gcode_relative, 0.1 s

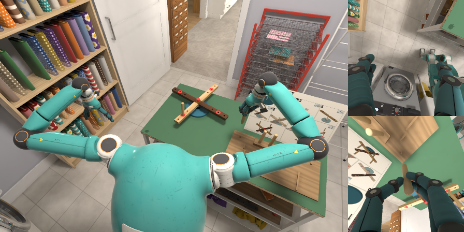R 454 -352 227, 12 12 -99, -51 86 5, 5, tips 0 -12 144, 12 8 146, -12 12 146. L 301 427 210, 0 0 -100, 0 -100 0, 126, tips 0 75 145, 12 -74 147, -12 -74 147. Base. Camera -248 -149 955, 64 17 -75, 21 -98 -5

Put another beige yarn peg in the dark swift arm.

T1 G91 G1 X15.3 Y17.9 Z-2.6 A0.1 B0.3 C0.3 S0.0
